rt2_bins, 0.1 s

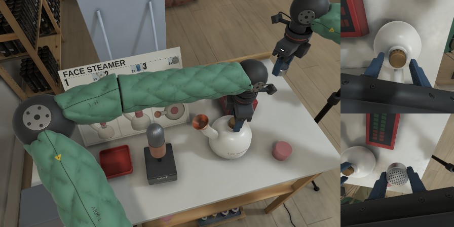R 767 -120 255, 0 0 -100, 62 -78 0, 44. L 641 33 149, 0 0 -100, -100 4 0, 56. Base. Camera 204 240 824, 58 1 -82, -3 -100 -3

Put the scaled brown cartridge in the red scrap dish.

0 128 128 128 128 128 128 177 128 129 126 128 128 128 124 128 128 128
